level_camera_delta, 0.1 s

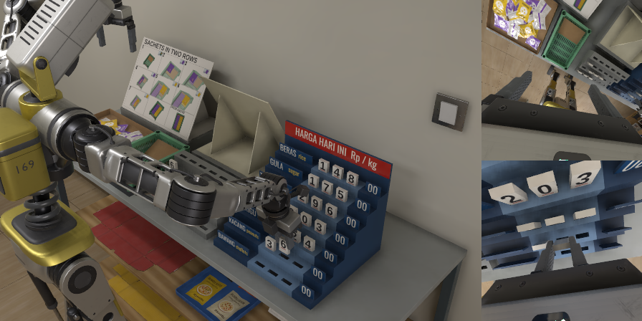R 96 936 1103, 19 96 19, 71 0 -70, 29. L -393 573 1614, 0 100 0, 88 0 -47, 110. Base. Camera 1043, -1 53 85, 100 2 0

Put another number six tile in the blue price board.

R500503500500500500490 L500500500
